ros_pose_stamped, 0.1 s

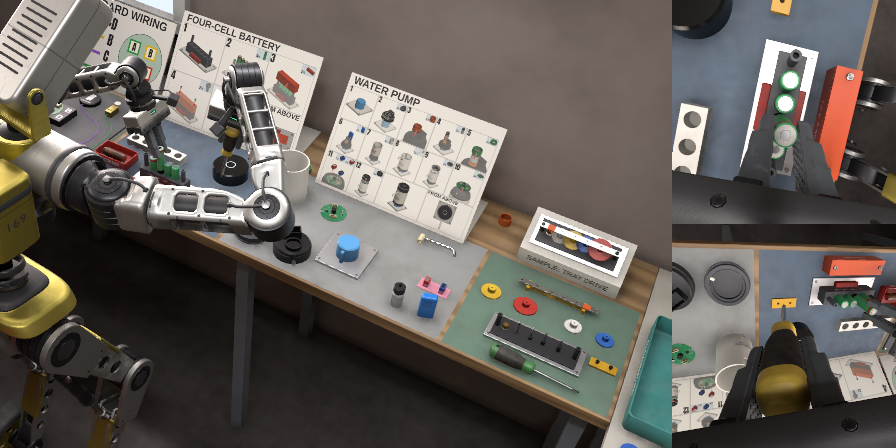R 383 -243 296, 18 29 -94, -37 91 20, 29. L 436 11 109, 3 -34 -94, -100 -8 0, 17. Base. Camera -790 -1109 1381, 67 33 -67, 53 -84 11
right_pose: {position: {x: 0.3828, y: -0.2428, z: 0.2958}, orientation: {x: -0.175, y: 0.970, z: 0.126, w: 0.116}}
right_gripper: {position: 0.0292}
left_pose: {position: {x: 0.4363, y: 0.0112, z: 0.1088}, orientation: {x: 0.723, y: -0.669, z: 0.128, w: 0.118}}
left_gripper: {position: 0.0169}
base: {forward: 0.0000, left: 0.0000, turn_left: 0.000}

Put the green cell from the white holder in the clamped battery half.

right_pose: {position: {x: 0.3828, y: -0.2431, z: 0.2963}, orientation: {x: -0.175, y: 0.970, z: 0.126, w: 0.116}}
right_gripper: {position: 0.0003}
left_pose: {position: {x: 0.4368, y: 0.0122, z: 0.1069}, orientation: {x: 0.723, y: -0.668, z: 0.129, w: 0.116}}
left_gripper: {position: 0.0000}
base: {forward: -0.0001, left: 0.0000, turn_left: 0.000}
